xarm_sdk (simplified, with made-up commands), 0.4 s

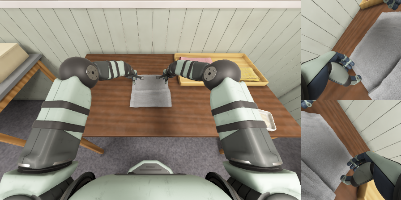R 684 -104 62, 0 0 -100, 100 10 0, 30, tips 12 18 104, 18 61 105, 3 61 105, -10 61 103. L 679 109 63, 1 0 -100, -100 8 -1, 31, tips 13 -17 105, 18 -61 105, 3 -60 105, -10 -61 102. Base. Head 0 55. Camera 123 0 623, 57 0 -82, 0 -100 0
right.set_servo_cartesian([684.2, -103.8, 62.3, -180.0, 0.1, 95.7])
right.set_gripper_position(321)
right.move_thumb(12.5, 17.7, 104.3)
right.move_index(17.6, 60.9, 105.5)
right.move_middle(3.1, 60.6, 105.1)
right.move_ring(-10.3, 61.2, 102.5)
left.set_servo_cartesian([678.9, 108.6, 62.8, -179.7, -0.2, -94.6])
left.set_gripper_position(323)
left.move_thumb(12.7, -17.5, 104.5)
left.move_index(17.6, -61.1, 104.8)
left.move_middle(3.2, -60.3, 105.0)
left.move_ring(-10.3, -60.7, 102.2)
base.move(0.0, 0.0, 0.0)
head.move(0.0, 55.1)

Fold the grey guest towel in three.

right.set_servo_cartesian([688.6, -103.7, 58.5, -179.8, 0.1, 95.7])
right.set_gripper_position(325)
right.move_thumb(12.1, 16.9, 104.5)
right.move_index(17.6, 61.2, 104.9)
right.move_middle(3.1, 60.5, 105.2)
right.move_ring(-10.2, 61.3, 102.5)
left.set_servo_cartesian([683.3, 108.7, 59.0, -179.9, -0.2, -94.6])
left.set_gripper_position(327)
left.move_thumb(12.5, -16.8, 104.4)
left.move_index(17.7, -61.4, 104.9)
left.move_middle(3.2, -60.2, 105.0)
base.move(60.9, 0.0, 0.4)
